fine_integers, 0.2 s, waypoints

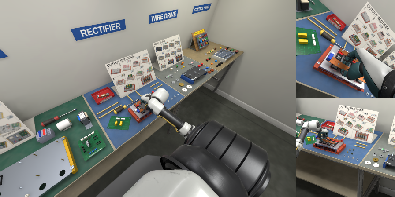R 421 -340 93, 4 1 -100, 100 -1 4, 17, tips 14 31 124, 23 63 125, 6 63 125, -11 42 56, -22 42 51. Base. Head -40 48. Camera 51 -56 699, 51 -43 -74, -64 -77 0
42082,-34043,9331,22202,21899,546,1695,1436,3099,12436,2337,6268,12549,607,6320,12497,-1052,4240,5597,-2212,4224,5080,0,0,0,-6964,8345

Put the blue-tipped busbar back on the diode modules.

42037,-34021,8428,22206,21901,340,231,1614,4823,11916,2206,5337,12268,575,5541,12198,-1073,4261,5580,-2171,4224,5069,2,1,-3,-6966,8347
